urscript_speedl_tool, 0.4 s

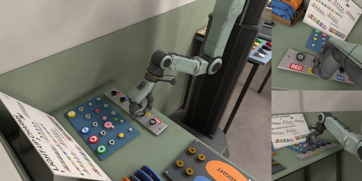R 37 688 637, 7 99 -11, -85 0 -52, 4, tips 22 39 128, 24 71 131, 8 53 82, -13 50 72. Camera 1535, 1 65 76, 100 -1 0

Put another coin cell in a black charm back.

speedl(in_tool([0.000, 0.000, 0.003, 0.00, 0.00, 0.00]), a=5)
rq_move(241)
set_thumb([0.000, -0.006, 0.001])
set_index([-0.001, 0.011, 0.002])
set_middle([0.000, 0.000, 0.000])
set_ring([0.000, 0.000, 0.000])
